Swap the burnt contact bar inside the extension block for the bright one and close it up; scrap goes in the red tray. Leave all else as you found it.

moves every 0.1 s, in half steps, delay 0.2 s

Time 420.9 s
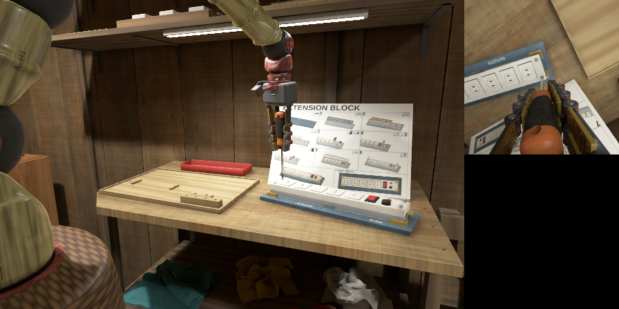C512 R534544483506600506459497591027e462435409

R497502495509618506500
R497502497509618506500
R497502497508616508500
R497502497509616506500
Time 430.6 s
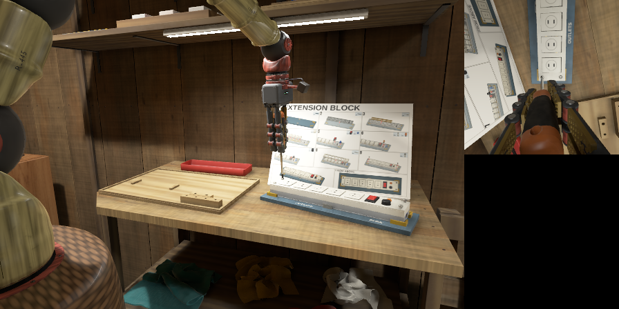C512 R533544485506600505424508436027e462435410

R502502498509616506500
R503502497509616506500
R503502495509616506500
R503502495508618508500
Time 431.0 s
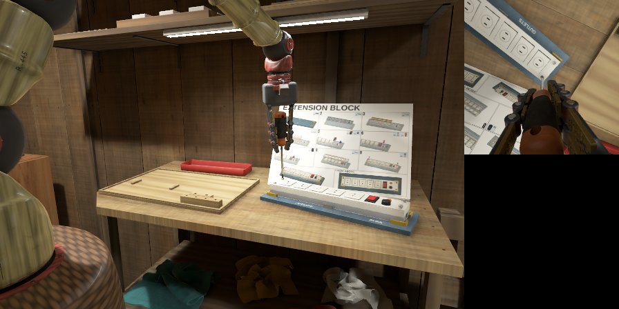C512 R534544485506600506402505517027e462436410

R501502494508618508500
R499502494509616506500
R499502494509616506500
R499502496509616506500
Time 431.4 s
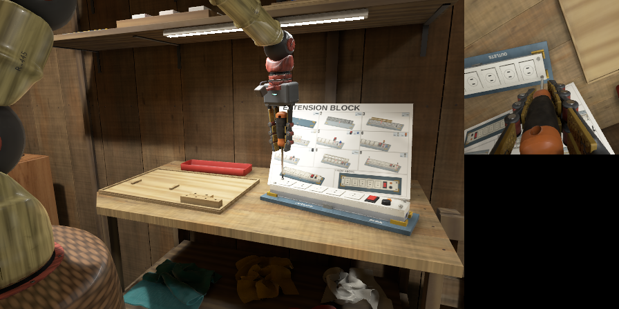C512 R535544484506600506450498587027e462436409

R497502495509616506500
R497502495509616506500
R497502495511616506500
R497502497511618506500
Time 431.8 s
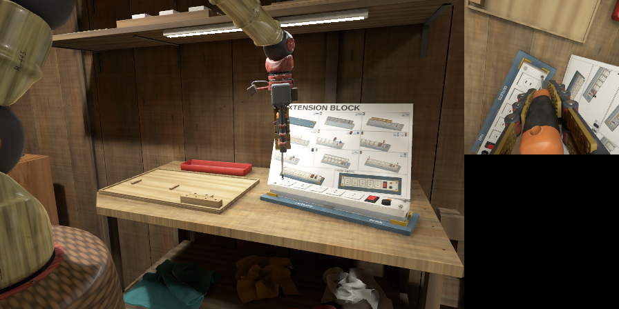C512 R535544483506600505523493597027e462435409

R495502497509618504500
R494502499509616504500
R496502499509616506500
R498500500509608506500
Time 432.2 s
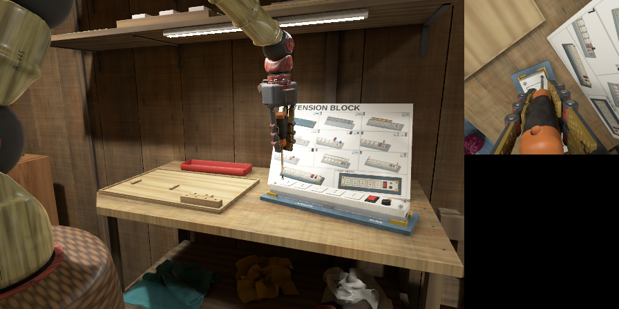C512 R534544482506600505589492544027e462435409

R498492500505564503500
R498486498502510498500
R501484496499452494500
R503486497495408493500
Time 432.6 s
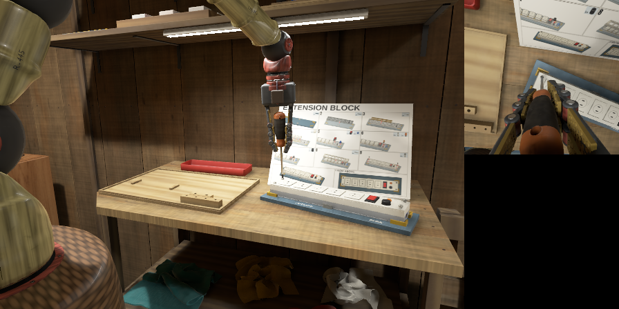C512 R533544483505600505597496476027e461434408

R503494497493388492500
R504498499493386492500
R502496498492386492500
R502494498492386492500
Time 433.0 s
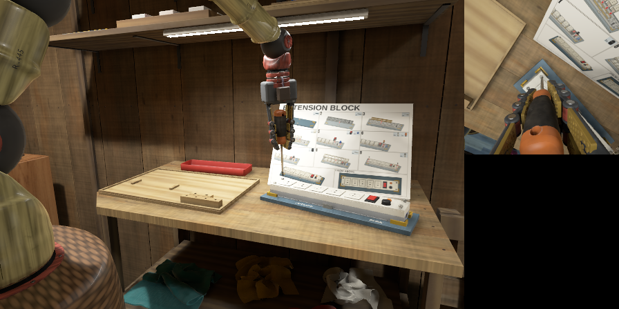C512 R534543483507600507590491542027e461434408

R502496500493386494500
R502496500493386494500
R502496502493386492500
R502496502493386492500
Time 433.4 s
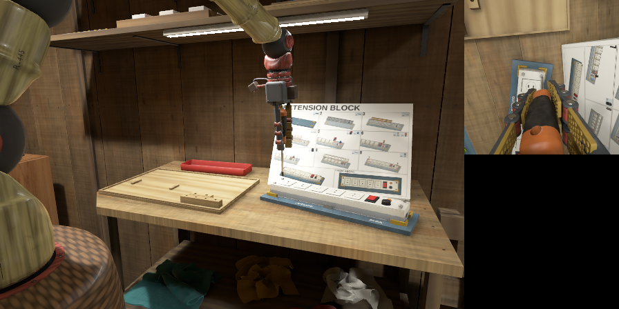C512 R534543483506600507527492596027e461434408

R500496502492386492500
R498496502492386492500
R496496501493386492500
R496496501493386492500
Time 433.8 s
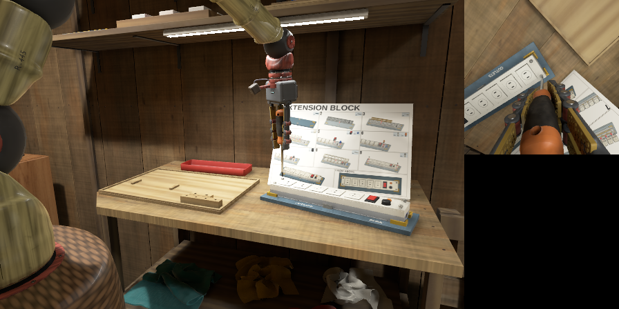C512 R535543484506600506445498583027e462435409

R496496499493384492500
R496498499493384492500
R496498499493386492500
R494496499492386492500
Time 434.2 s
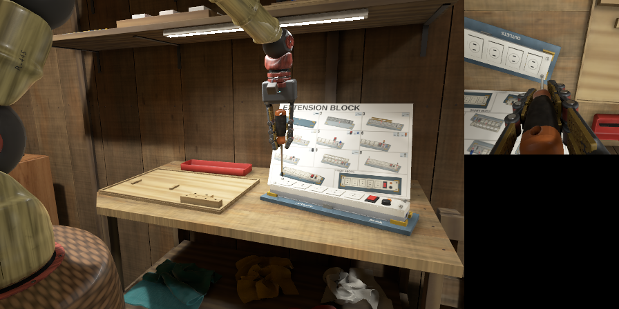C512 R534543484506600507401505512027e462435409

R495496497492386492500
R495496497493386492500
R495498495493386492500
R497496493493394492500
